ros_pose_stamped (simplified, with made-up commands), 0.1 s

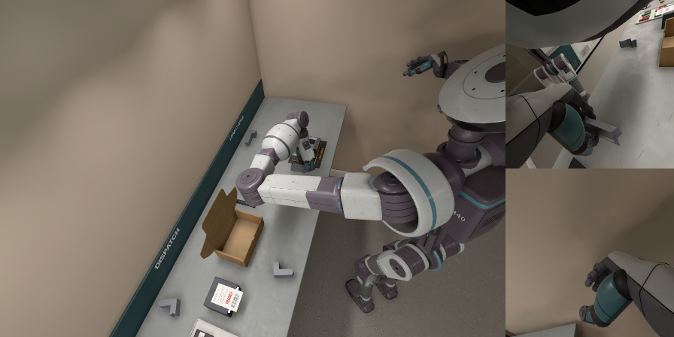R 614 -437 368, 72 44 -54, 53 -85 0, 42, tips 22 27 153, 34 90 154, 9 89 154. L 520 221 115, 10 7 -99, 99 8 10, 24, tips 22 -36 153, 34 -81 155, 9 -79 155. Base. Camera -244 632 1204, 63 -12 -77, -38 -91 -17
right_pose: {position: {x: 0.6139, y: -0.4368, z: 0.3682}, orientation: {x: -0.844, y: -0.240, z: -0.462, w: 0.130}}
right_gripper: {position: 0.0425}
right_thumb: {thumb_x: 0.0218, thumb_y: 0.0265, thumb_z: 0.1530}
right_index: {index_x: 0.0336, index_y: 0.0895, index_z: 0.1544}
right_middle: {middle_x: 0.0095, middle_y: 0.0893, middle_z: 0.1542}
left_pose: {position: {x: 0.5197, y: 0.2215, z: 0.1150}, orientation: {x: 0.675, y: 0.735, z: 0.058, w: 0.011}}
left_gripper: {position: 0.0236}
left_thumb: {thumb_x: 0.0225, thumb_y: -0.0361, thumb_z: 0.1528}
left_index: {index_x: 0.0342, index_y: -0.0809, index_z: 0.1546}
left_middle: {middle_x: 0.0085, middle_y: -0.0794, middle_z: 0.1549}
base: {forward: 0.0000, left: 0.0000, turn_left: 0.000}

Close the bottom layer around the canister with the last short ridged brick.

right_pose: {position: {x: 0.6125, y: -0.4375, z: 0.3680}, orientation: {x: -0.843, y: -0.240, z: -0.463, w: 0.131}}
right_gripper: {position: 0.0423}
right_thumb: {thumb_x: 0.0214, thumb_y: 0.0261, thumb_z: 0.1530}
right_index: {index_x: 0.0336, index_y: 0.0894, index_z: 0.1544}
right_middle: {middle_x: 0.0093, middle_y: 0.0898, middle_z: 0.1538}
left_pose: {position: {x: 0.5415, y: 0.1749, z: 0.1221}, orientation: {x: 0.688, y: 0.723, z: 0.062, w: 0.017}}
left_gripper: {position: 0.0089}
left_thumb: {thumb_x: 0.0247, thumb_y: -0.0670, thumb_z: 0.1414}
left_index: {index_x: 0.0313, index_y: -0.0646, index_z: 0.1495}
left_middle: {middle_x: 0.0084, middle_y: -0.0622, middle_z: 0.1472}
base: {forward: -0.0001, left: 0.0001, turn_left: 0.000}
